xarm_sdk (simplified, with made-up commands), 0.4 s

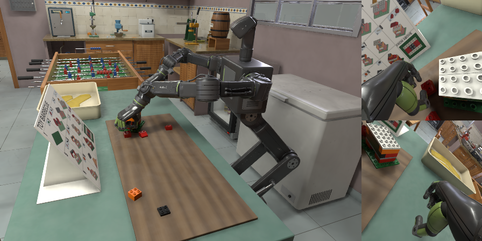R 488 -174 88, 0 -1 -100, 99 10 0, 27, tips 16 18 106, 17 76 108, 6 43 74, -10 40 66, -21 39 60. L 631 151 41, -1 -1 -100, -98 -17 1, 11, tips 18 -29 107, 18 -66 108, 7 -44 74, -10 -40 66, -21 -39 59. Base. Camera 606 1221 581, -19 -89 -42, -98 19 4
right.set_servo_cartesian([487.6, -174.2, 88.1, 179.8, 0.7, 95.9])
right.set_gripper_position(241)
right.move_thumb(16.2, 17.7, 106.5)
right.move_index(16.7, 76.5, 107.6)
right.move_middle(6.1, 43.4, 74.0)
right.move_ring(-9.9, 40.3, 65.8)
right.move_little(-21.1, 39.0, 59.8)
left.set_servo_cartesian([631.1, 151.5, 40.6, 179.2, -0.3, -79.9])
left.set_gripper_position(101)
left.move_thumb(17.5, -28.6, 106.5)
left.move_index(17.8, -65.9, 107.9)
left.move_middle(6.6, -44.1, 73.7)
left.move_ring(-9.6, -40.5, 65.9)
left.move_little(-21.2, -39.1, 59.3)
base.move(0.0, 0.0, 0.0)

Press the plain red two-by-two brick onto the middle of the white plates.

right.set_servo_cartesian([487.7, -174.2, 88.1, 179.8, 0.7, 95.9])
right.move_thumb(16.1, 17.2, 105.9)
right.move_middle(5.8, 43.5, 73.7)
right.move_ring(-10.0, 40.4, 65.9)
right.move_little(-20.9, 38.9, 59.7)
left.set_servo_cartesian([631.6, 151.8, 35.3, 179.6, -0.5, -79.9])
left.set_gripper_position(98)
left.move_thumb(17.6, -28.5, 106.5)
left.move_index(17.8, -66.0, 108.0)
left.move_middle(6.6, -44.1, 73.8)
left.move_ring(-9.6, -40.4, 66.0)
left.move_little(-20.5, -39.1, 59.3)
base.move(-0.1, 0.1, 0.0)
